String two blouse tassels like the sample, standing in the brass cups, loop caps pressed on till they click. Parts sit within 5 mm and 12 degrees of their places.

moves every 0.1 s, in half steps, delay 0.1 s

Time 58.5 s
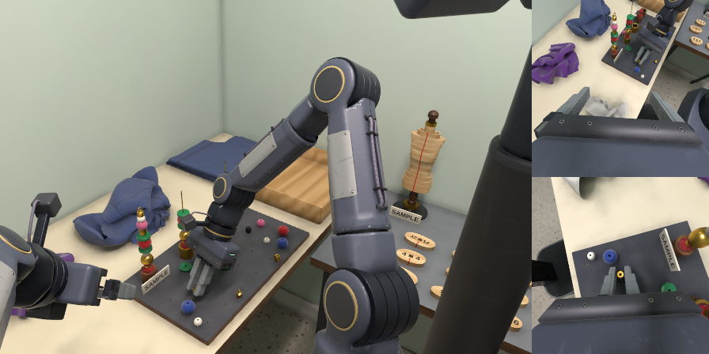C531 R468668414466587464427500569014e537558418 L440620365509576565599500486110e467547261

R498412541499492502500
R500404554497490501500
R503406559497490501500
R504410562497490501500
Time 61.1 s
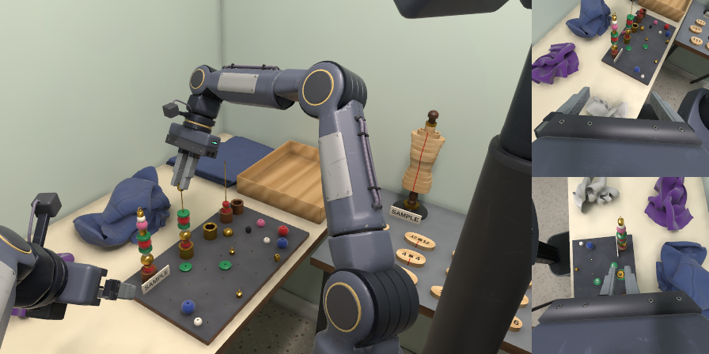C531 R457628447472586458417500555014e531562421 L440620365509576565599500486110e467547261

R503550497
R501554498
R501546498502500501514
R503532499
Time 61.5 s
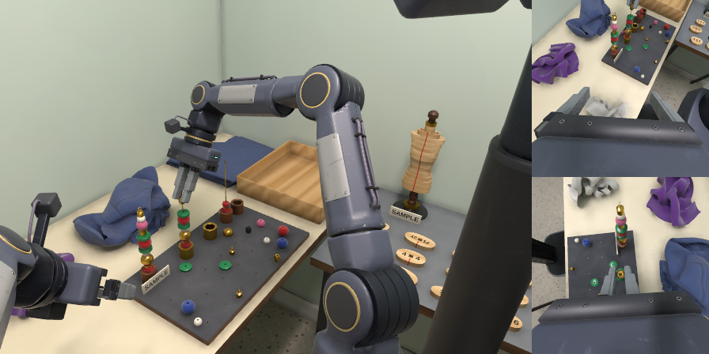C531 R457637447472586458417500555014e530564423 L440620365509576565599500486110e467547261

R503514499
hold
hold
hold
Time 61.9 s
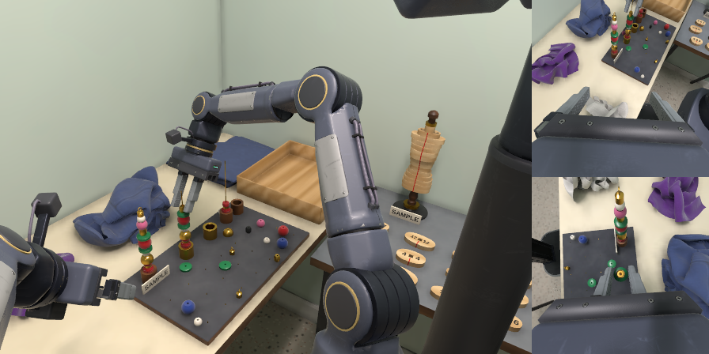C531 R457642447472587459417500555028e530565424 L440620365509576565599500486110e467547261

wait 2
R510496509
R518492524500500500507
R529492540
R531494549501498498500
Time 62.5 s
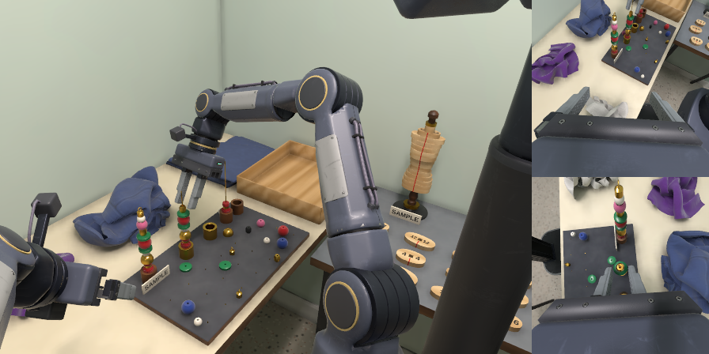C531 R459641451472587459417500555028e530566424 L440620365509576565599500486110e467547261

R522510544503494499500
R503530532505490497500
R485558522508484496500e468548530
R471578514510480495500
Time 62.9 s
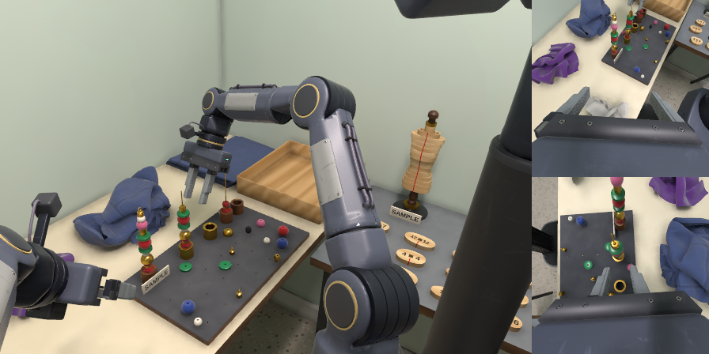C531 R462645460476588459414500551035e529571428 L440620365509576565599500486110e467547261

R470582509508482496500
R477570506505488497500
R488550505504494499500
R494528500
